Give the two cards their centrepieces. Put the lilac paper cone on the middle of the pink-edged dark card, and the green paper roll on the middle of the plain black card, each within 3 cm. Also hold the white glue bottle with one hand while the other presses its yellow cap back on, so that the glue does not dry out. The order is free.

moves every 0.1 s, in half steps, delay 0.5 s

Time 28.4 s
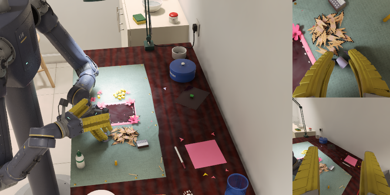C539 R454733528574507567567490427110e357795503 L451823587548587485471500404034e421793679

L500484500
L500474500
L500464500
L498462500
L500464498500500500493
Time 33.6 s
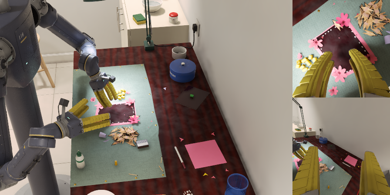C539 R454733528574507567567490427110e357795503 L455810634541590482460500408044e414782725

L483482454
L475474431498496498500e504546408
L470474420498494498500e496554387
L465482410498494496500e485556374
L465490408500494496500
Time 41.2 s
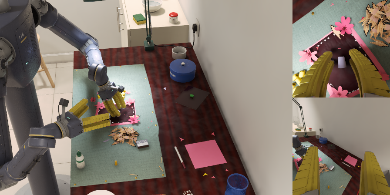C539 R454734528574507567568490427110e357795503 L465822629540590483460500408044e419781722

R449592505497494508500e416496531 L491482392498520498500
R449592505497494510500 L492488389498522498500
R449592505497494510500 L492494387498522496500
R451592503497496508500 L492498389496522496500e518508409
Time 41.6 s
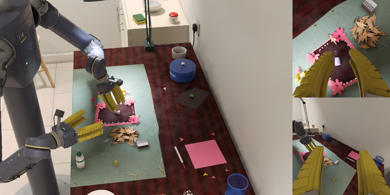C539 R446749529572511569570492429084e342797508 L464807622541589480456500410044e425780716

R451592503497496508500 L490504388496522498500e509508412
R453592505497496508500 L490508388496522498500
R457590504497496508500e452484517 L491512391496520498500
R459586504497496508500e460486514 L489516394494520497500
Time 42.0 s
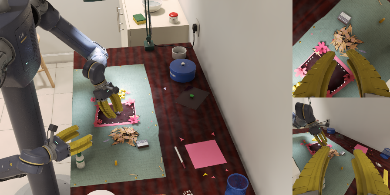C539 R437766530569515571572495431063e324797516 L463803603539589475445500417029e433782698

R464578502497496506500e469488509 L492516407494518497500
R470566503497496506500e475490505 L492516421496516498500
R476552503e483492504 L495514437496512498500
R482540500498498504500e488494501 L497512453498510498500
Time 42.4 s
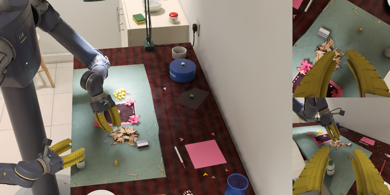C539 R427786530566519573575497433063e310793520 L461804579536587467432501426029e437783678

R490522501 L499506476
L499502492498502500500
L500500500
hold
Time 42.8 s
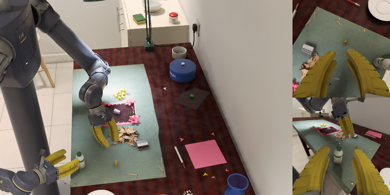C539 R418804531563523574576500436063e303791523 L459807557533586461423500437029e438782664

L502502498
R500500500 L511510487
L521518474
L526526466
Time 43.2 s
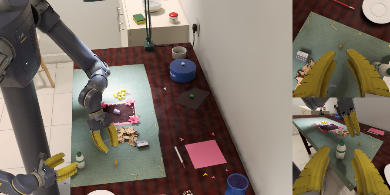C539 R416808531562524575577500436063e301790524 L458808552532585459421501439029e438781659

L526530466
L523532470
L517532476
L512530483
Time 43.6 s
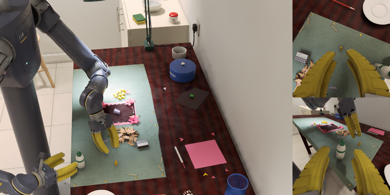C539 R416808531562525574577500436063e301790523 L460810550532585459421500439029e439781659

L509528489
L505522494
L502514496
L500508498
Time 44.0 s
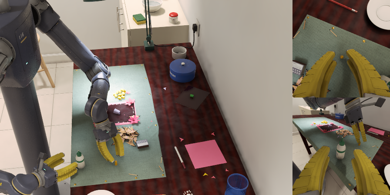C539 R416808531562525574577500436063e301790523 L465815544532585459421500439029e439779653

hold
hold
L500500500500500500471
hold
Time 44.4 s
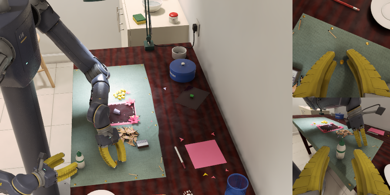C539 R416808531562525574577500436063e301790523 L467821541532585459421500439029e439779651

hold
hold
hold
hold
L500498500
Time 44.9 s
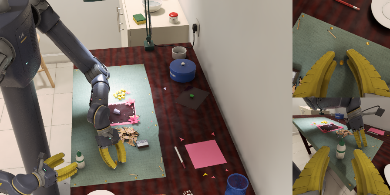C539 R416808531562525575577500436063e301790523 L467822541532585459420500439029e439779651

L500492500
L500484500
L500474500e502498496
L500466500e504496496
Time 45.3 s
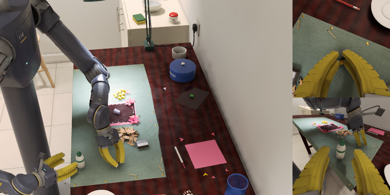C539 R416808531562525575577500436063e301790523 L467822541532585459420500439008e439779651

L500462500e507492495
L502464500
L500478498
hold
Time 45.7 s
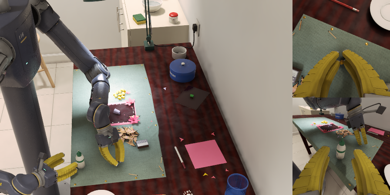C539 R416808531562525575577500436063e301790523 L467820541532585459421500439007e439779651

L500500500
hold
L500496500
L498470500
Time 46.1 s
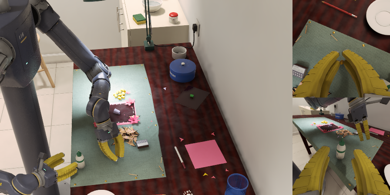C539 R416808531562525575577500436063e301790523 L467812541532585458421500439007e440778650

L496442502
L486424503500502500500
L473420505500504500500e513484489
L457438510502506500500e505494492
R502502502 L442462512502508500500e496504498
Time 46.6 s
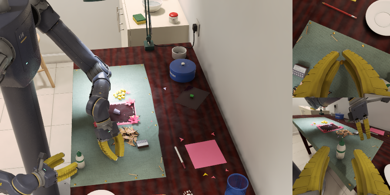C539 R416808531562525575577500436063e301790523 L467811541532585459421500439007e441777650

R513516513 L422480516502512500500e487514505
R523530527 L405490520500514502500e481522508
R530534535 L397498523500516502500e475526509
R532532538 L397502523502516500500e473526507
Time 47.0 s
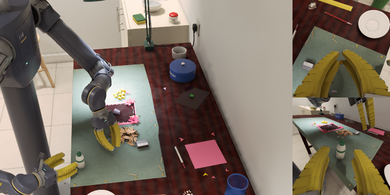C539 R416808531562525575577500436063e301790523 L463796542531585457419500441007e444774649

R528524535 L405508520502514500500e474524503
R525516529 L418508517502512502500e476522503
R520508522 L436508513500510502500e480518502
R512504515 L451506511500508500500e484514500
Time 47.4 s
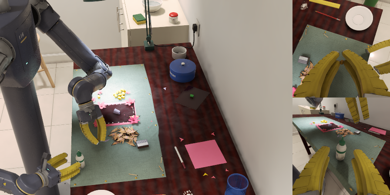C539 R420812535562524575577500436063e303792525 L446791546528585455415500448007e442776649

R507502509 L473504505
L490500501
hold
R498500500500500500467 L500500500
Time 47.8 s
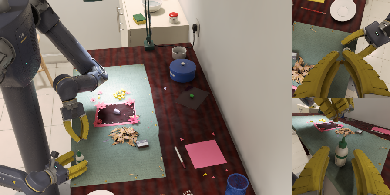C539 R425816541562524575577500436063e308795530 L429792550524585453410500456007e436782651

hold
hold
hold
hold
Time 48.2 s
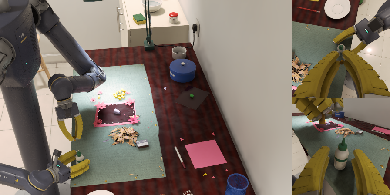C539 R427817544562525575577500436063e310796531 L422793551522585452409500459007e434783651

hold
hold
hold
R500500500500500500496
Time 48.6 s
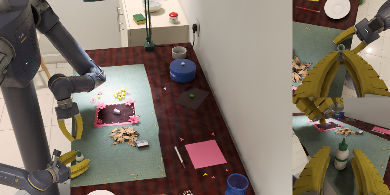C539 R427817544562525575577500436053e310796531 L422793551522585452409500459007e434783651

hold
hold
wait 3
L505500486
L513500471
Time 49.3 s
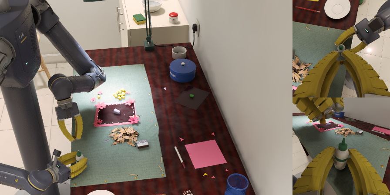C539 R427817544562525575577500436033e310796531 L422793551522585452409500459007e434783651

L516502463
L516502463
L516500465
L515502471e498496480
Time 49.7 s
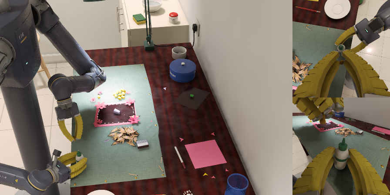C539 R427817544562525575577500436033e310796531 L422793551522585452409500459007e434783651

L510508479
L503516488
L502520496
L500520500
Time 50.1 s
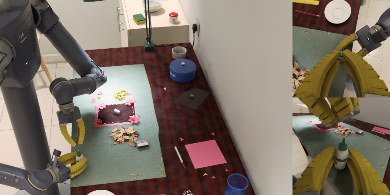C539 R427817544562525575577500436033e310796531 L425793543522585453409501459007e435781646

L500516500
L500512500
L500508500
hold
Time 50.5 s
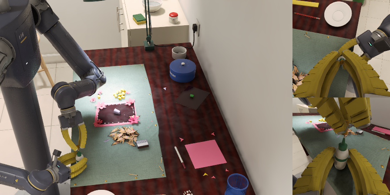C539 R427817544562525575577500436033e310796531 L427796539522585453409501459007e434781643

hold
hold
L500506500
L500512500
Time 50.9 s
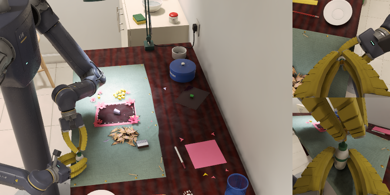C539 R427817544562525575577500436033e310796531 L427799539522585453409501459007e434781644

L500514500
L500512500
L500512500
L500514500
L500516502
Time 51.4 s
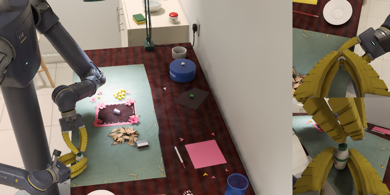C539 R427817544562525575577500436033e310796531 L427800539522585453409501459007e434782645

L500516502
L500516502
hold
L498514502
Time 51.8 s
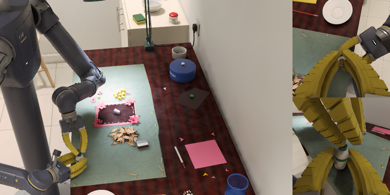C539 R427817544562525575577500436033e310796531 L427801539522585452409501459008e433782645

hold
L500506502
L500500502
L500496500
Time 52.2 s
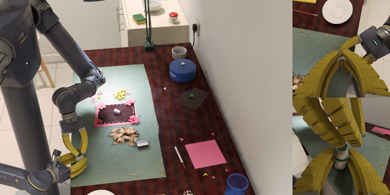C539 R427817544562525575577500436033e310796531 L427802539522585452409501459008e433782646

L500494500e496502498
L502494500e496502498
L500494500
L500494498
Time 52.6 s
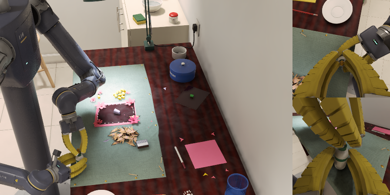C539 R427817544562525575577500436033e310796531 L427802539522585452409501459008e433782646

R500500500
hold
hold
L500500500
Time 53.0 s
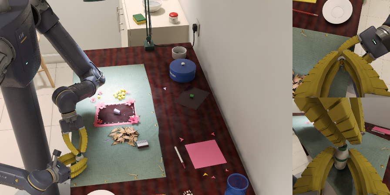C539 R427817544562525575577500436033e310796531 L427801540522585453409500459007e433782645

R500502500500500500529 L500502500500500500527
hold
hold
hold
hold
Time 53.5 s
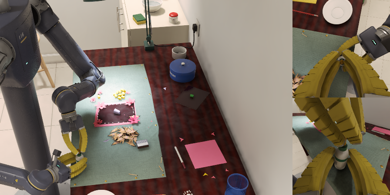C539 R427817544562524575577500436033e310796531 L427801539522585453409500459007e433782645

hold
hold
hold
R498500498 L500498502
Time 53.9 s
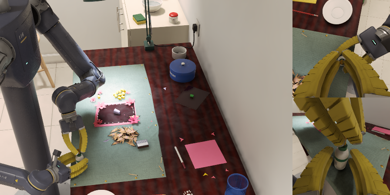C539 R427817544562525575577500436044e310796531 L427801539522585452409500459007e433782645

R491496489 L497484508
R480492478 L492466517
R471480467 L485450531
R468468460500500500512 L481446542500500500540e505498507
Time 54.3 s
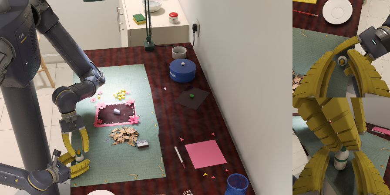C539 R427817544562525575577500436063e310796531 L427801539522585452409500459035e433782645

R468454462 L479448548e505500511
R473446467 L479456550e509496511
R478444476500500500500 L481466544e511494511
R484448482 L484478535e509494507
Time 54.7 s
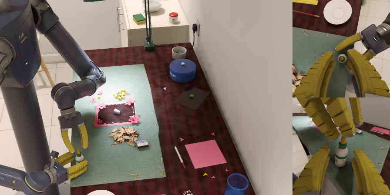C539 R424816540562525575577500436063e308795529 L426796542522585452409500459035e434782645

R489458487 L490488519e506496503
R493466491
R496480496
hold
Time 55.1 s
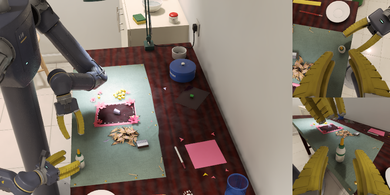C539 R418806533562525574577500436075e302791524 L422786552522585452409500459046e436781648

hold
hold
hold
hold
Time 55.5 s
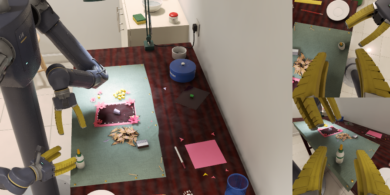C539 R415797530562525574577500436076e300788521 L420783555522585452409500459076e437781649

hold
hold
hold
hold
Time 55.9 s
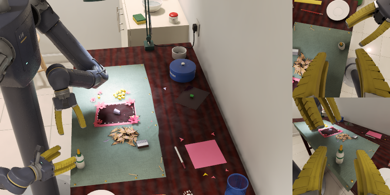C539 R415797530562525574577500436076e300788521 L420783555522585452409500459076e437780649

hold
hold
hold
hold
